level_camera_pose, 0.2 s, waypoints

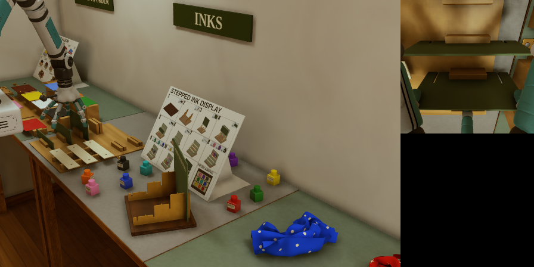R -546 669 1752, 2 100 1, 28 -2 96, 151, tips 0 -119 127, 110 -36 130, 53 72 147, -25 34 148, -84 -29 147. Base. Camera 1617, 0 38 92, 100 0 0
R364667688502600501528498596151t500500500i500500500m500500500r500500500l500500500 B500500500

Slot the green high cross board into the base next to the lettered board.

R363666688502600501528498596136t500500499i502499498m497505499r508489496l496506499
